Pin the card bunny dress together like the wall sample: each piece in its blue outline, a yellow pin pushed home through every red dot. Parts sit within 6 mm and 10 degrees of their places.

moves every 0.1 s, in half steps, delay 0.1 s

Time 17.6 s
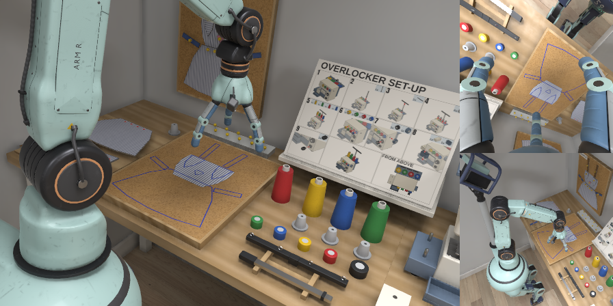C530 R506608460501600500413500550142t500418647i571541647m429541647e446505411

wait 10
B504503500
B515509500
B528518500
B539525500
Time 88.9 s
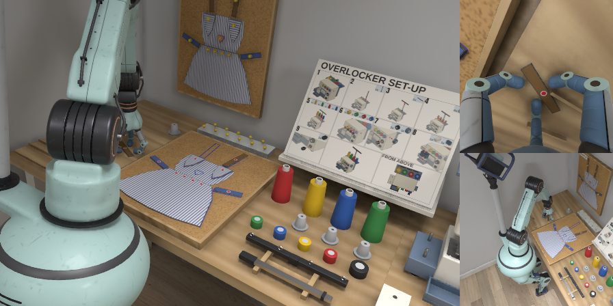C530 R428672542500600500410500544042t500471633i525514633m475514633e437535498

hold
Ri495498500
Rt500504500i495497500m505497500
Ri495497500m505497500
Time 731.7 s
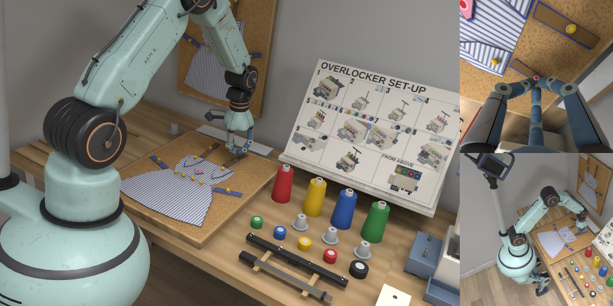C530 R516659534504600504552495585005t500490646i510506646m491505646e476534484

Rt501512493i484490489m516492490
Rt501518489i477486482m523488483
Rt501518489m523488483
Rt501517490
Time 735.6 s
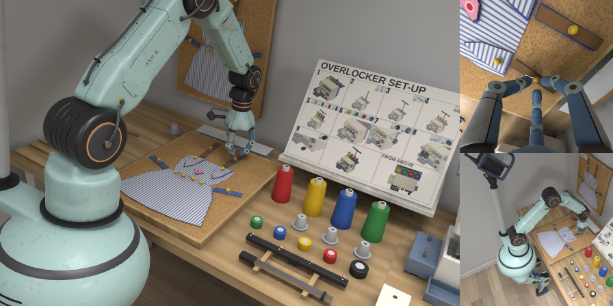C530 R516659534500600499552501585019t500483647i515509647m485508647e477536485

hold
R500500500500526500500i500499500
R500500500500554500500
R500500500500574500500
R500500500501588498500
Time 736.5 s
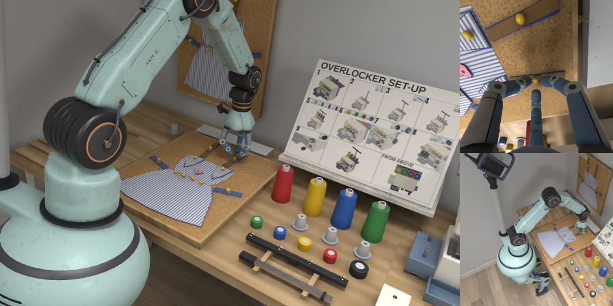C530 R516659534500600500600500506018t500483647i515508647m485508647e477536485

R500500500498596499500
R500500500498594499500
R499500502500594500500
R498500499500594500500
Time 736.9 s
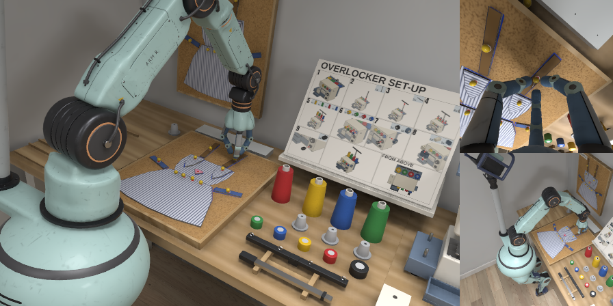C530 R516660534500600500579500439018t500483647i515508647m485508647e477536485

R498500499500596500500
R500500500500596500500
R500500500500596500500
R500500500498592499500
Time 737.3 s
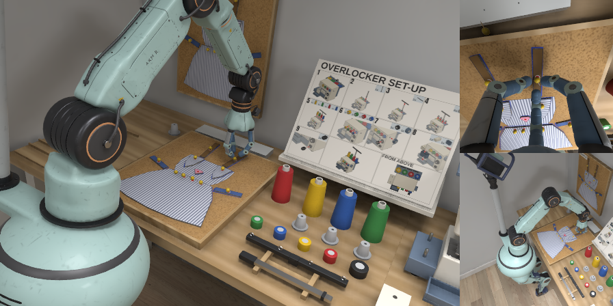C530 R516659534500600500519500402018t500483647i515508647m485508647e477536485

R500500500498576499500
R500500500500556500500
R500500500500530500500
R500500500500510500500
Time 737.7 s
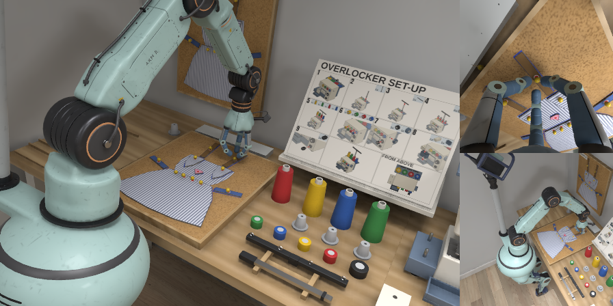C530 R516660534500600500468500405018t500483647i515508647m485508647e477536485

hold
hold
R500512500
R502522501
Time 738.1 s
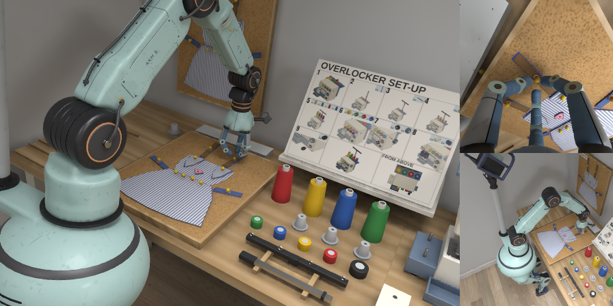C530 R516660534500600500467500406018t500483647i515508647m485508647e477536485

R502516501498498499500
hold
hold
hold
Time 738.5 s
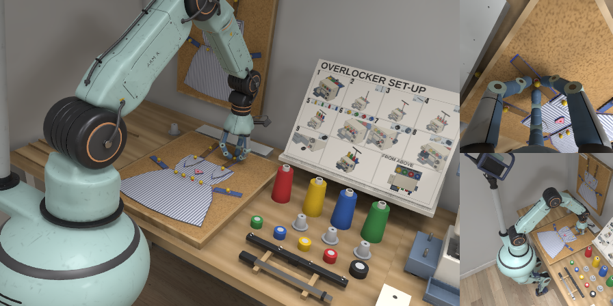C530 R516662534500600500468500405018t500483647i515508647m485508647e478538486

R500502500
R500504500
hold
R500502500
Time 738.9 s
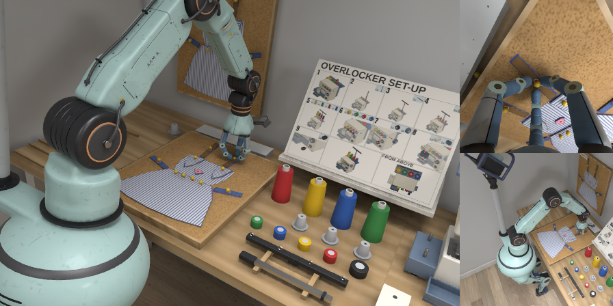C530 R516663534500600500468500405018t500483647i515508647m485508647e478538486

R500502500
R500502500
R500502500
R500502500
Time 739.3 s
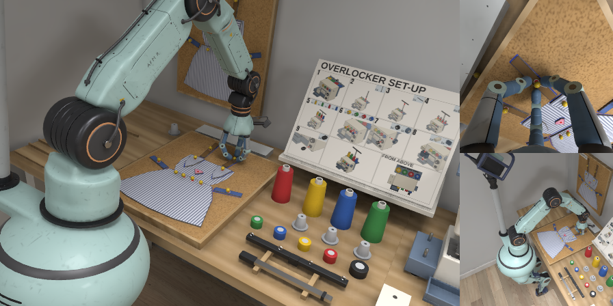C530 R516663534500600500468500405018t500483647i515508647m485508647e478538487

R500502500
R500502500
R500502500
R500504500
R500500500
Rm501500500
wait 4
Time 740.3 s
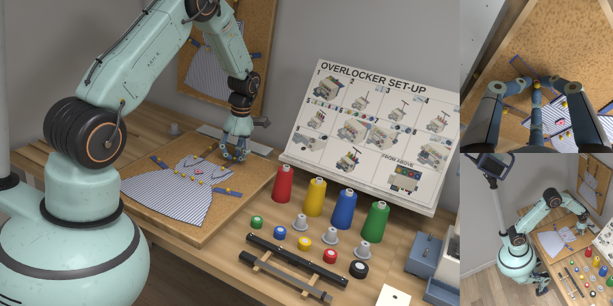C530 R516664534500600500468500405018t500483647i515508647m486508647e478538487

R498500499500496500500
R500500497500494500500t500505500i495498500m504497500
R500500497500496500500
Rt500505500i495497500m504497500
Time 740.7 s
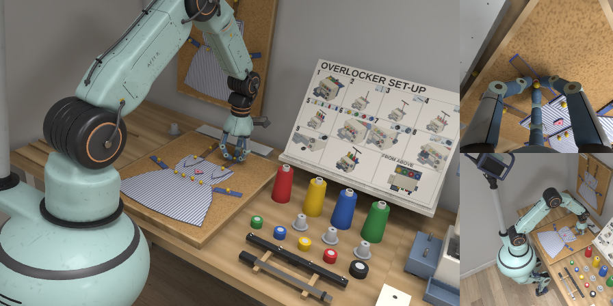C530 R516664533500600500470500405012t500486647i512507647m488507647e478538486

Rt500505500i495497500m505497500
Rt500505500i495497500m505498500
Rt500502499i497498498m503499498
Rt500505497i493496495m507496495
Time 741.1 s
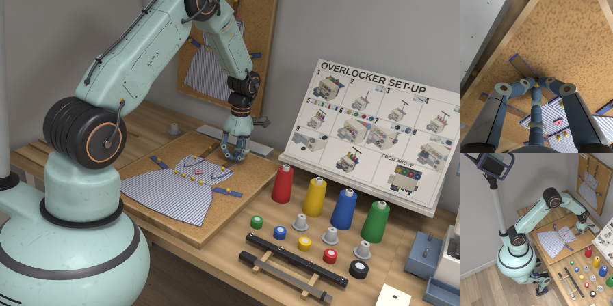C530 R516663533500600500470500404007t500489648i510506648m490506648e478538486

Rt500507495i490494492m509495493
Ri490494494m509495495
Rt500506497i491495495
hold
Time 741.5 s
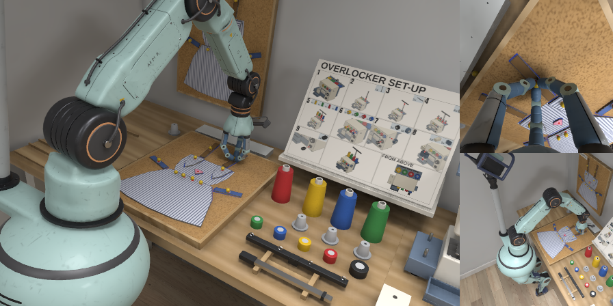C530 R516664533500600500470500404006t500489646i509505646m490505646e478538486

hold
R500496500
R500490500
R500480500
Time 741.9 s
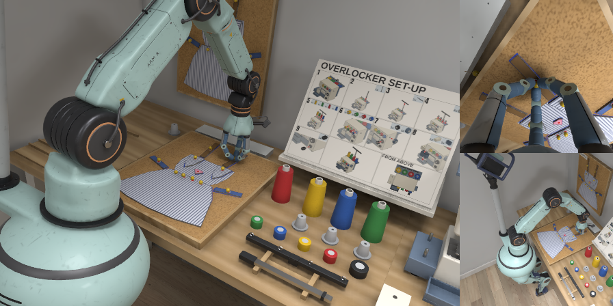C530 R516663533500600500470500404006t500489646i509505646m490505646e478537486

R500470500
R500466500
R500468500
R500480500
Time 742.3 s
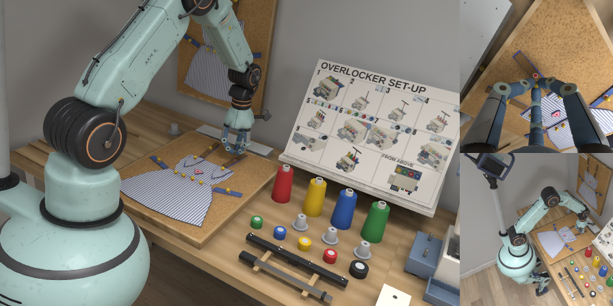C530 R516656533501600500470500404006t500489646i509505646m490505646e476534484

hold
hold
hold
R500500503500474500500
R500498503502448501500
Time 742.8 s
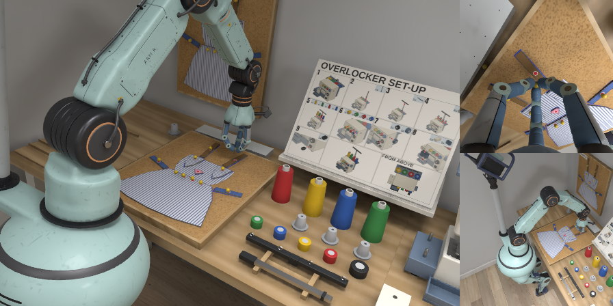C530 R516655533500600500473500404006t500489646i509505646m490505646e476533483

R500498503502428501500
R503496502500414500500
R502496504500408500500
R502496504500406500500
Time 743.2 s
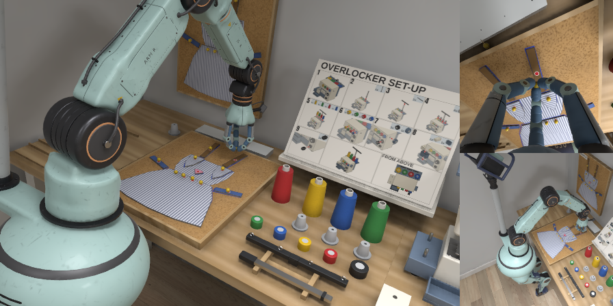C530 R516654534500600500529500404006t500489646i509505646m490505646e476533483

R502496504500406500500
R502496504502406501500
R502496504502406501500
R502496504500406500500
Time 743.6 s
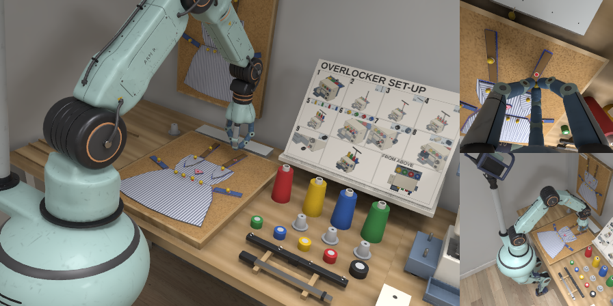C530 R517653535500600500585500447006t500489646i509505646m491505646e476533483

R502496504500408500500
R500498503500408500500
R500498503500406500500
R502496504500406500500
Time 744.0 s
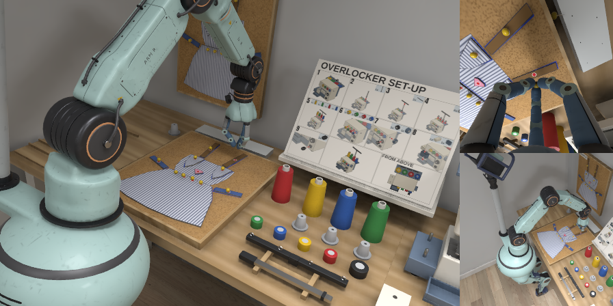C530 R517653536501600500599499513006t500489646i509505646m491505646e476533484

R502496504502406501500
R502496504502408501500
R502496504500408500500
R502496504500406500500
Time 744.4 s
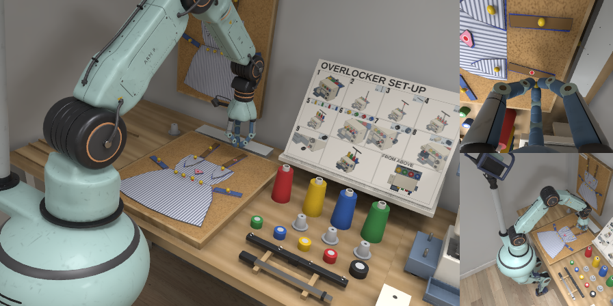C530 R517652537500600501567499575006t500489646i509505646m491505646e476534484

R502496504500406500500
R502496504500408500500
R502496504500406500500
R500498503500410500500
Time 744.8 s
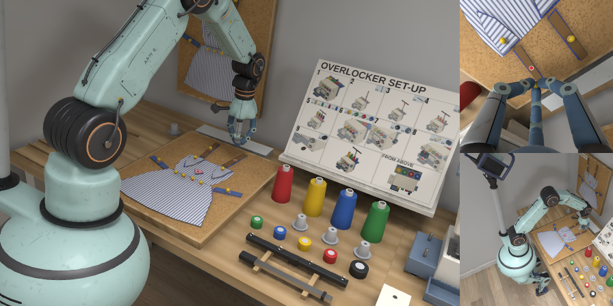C530 R518651537500600500502500600006t500489646i509505646m491505646e476534484

R500498503500426500500
R500498503500446500500
R500498503500470500500
hold
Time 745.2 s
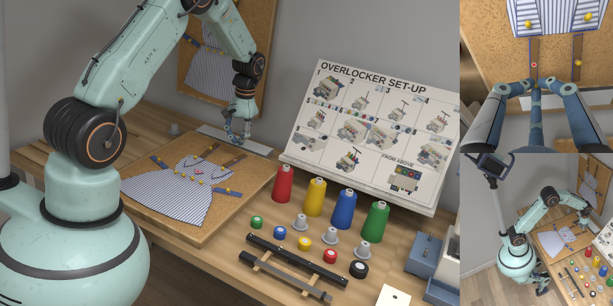C530 R518650538500600500454500589006t500489646i509505646m491505646e476534484

R500500500500498500500
hold
hold
R502496504504494495500
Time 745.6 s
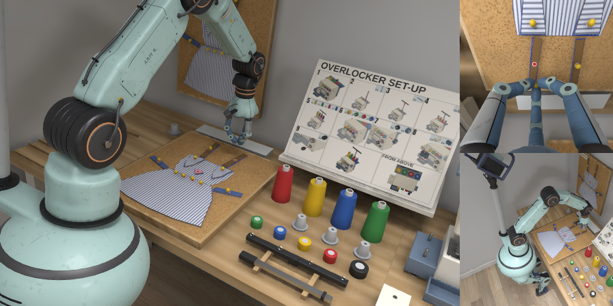C530 R518650538500600500452500588006t500489646i509505646m491505646e476534484

R502492507506484489500
R504488508507476485500
R504486511508474483500
R504486511507472480500
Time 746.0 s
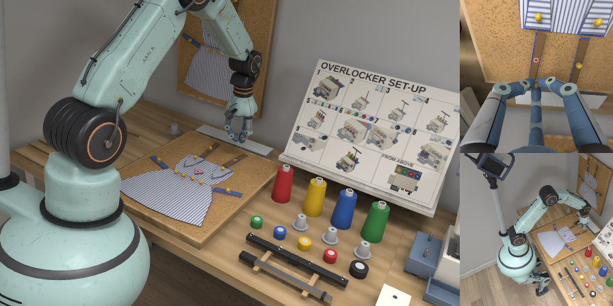C530 R519648540508600505441501580006t500489646i509505646m491505646e473531482

R504488511506472479500
R504490511506472479500
R504490511504472478500
R504490511504472478500
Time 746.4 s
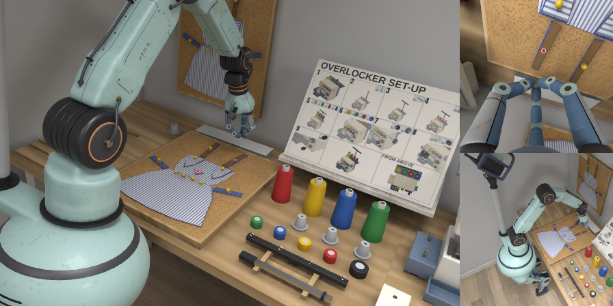C530 R520646543521597513426507566006t500489646i509505646m491505646e469527480

R506492512503474477500
R506494512501474476500
R506498512501474476500
R504500511501476476500
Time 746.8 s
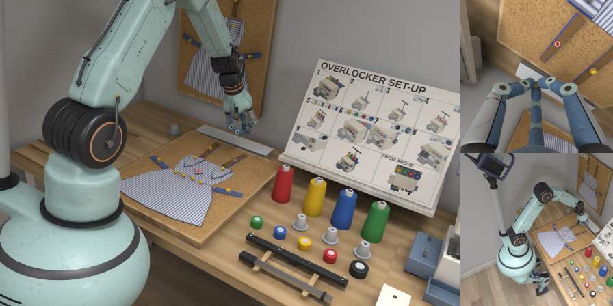C530 R522644545535592520416521550006t500489646i509505646m491505646e466526480

R504500511500476474500
R504502511500476474500
R506504512498476473500
R505506514498476473500
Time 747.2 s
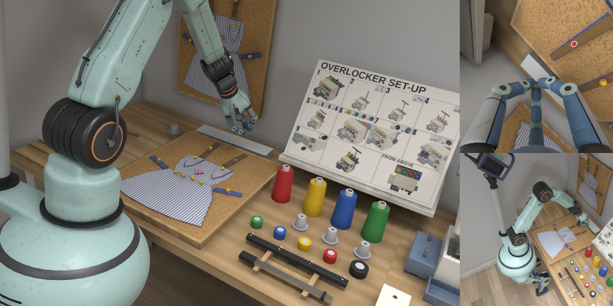C530 R523644548547584527414537535006t500489646i509505646m490505646e465526481

R505508514496476472500
R506510512496478472500
R505510514498480470500
R505514514496480469500
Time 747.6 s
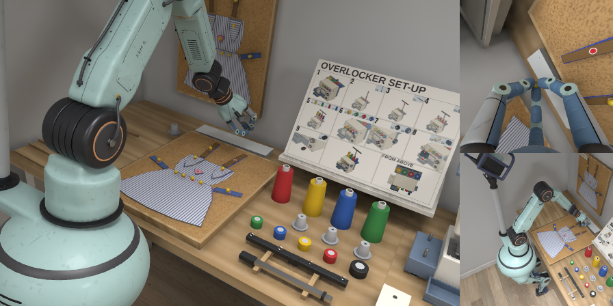C530 R524646551558574534418555519006t500489646i509505646m490505646e465529485

R505514514493480470500
R506518512493482470500
R506520512493484470500
R504522511493484470500
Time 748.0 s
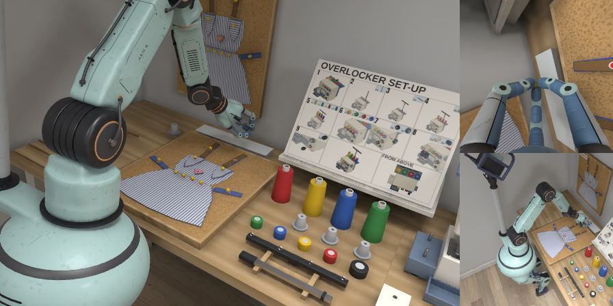C530 R525649554568561540431573505006t500489646i509505646m491505646e466535492

R504524511493484470500
R503526512493486467500
R505524514493488467500
R506524512492488468500
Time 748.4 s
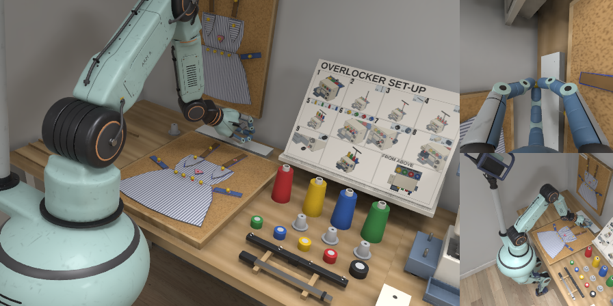C530 R526654557576547545451587494006t500489646i509505646m491505646e467546499

R504524511492488468500
R504520508492492474500
R502516507495496481500t500507496i492496496
R502508504497498488500
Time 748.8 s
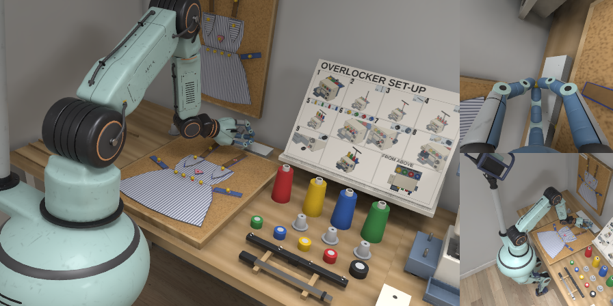C530 R528658559581533548470594486006t500489646i509505646m491505646e468555505

hold
hold
R498508499
R498514499499498502500
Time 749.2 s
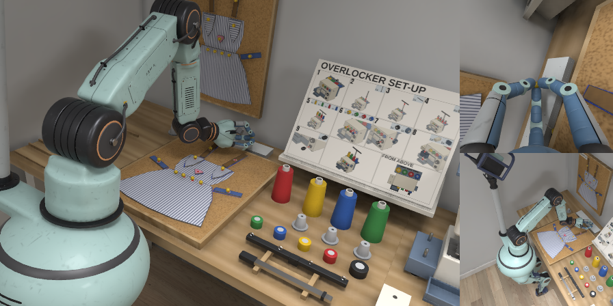C530 R528659559582530548474595485006t500489646i509506647m491505646e468557506

R500516500
R500514500
hold
hold
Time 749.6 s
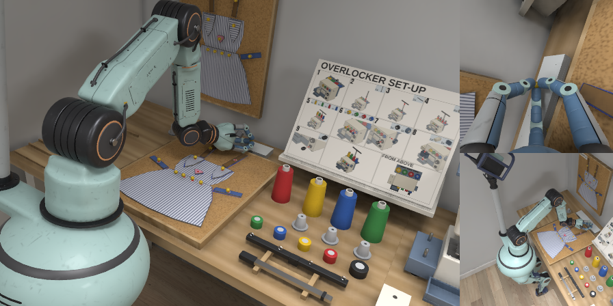C530 R527662559582531549473595484006t500489646i509506647m491505646e469559507

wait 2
R500502500
hold
R500504500
hold
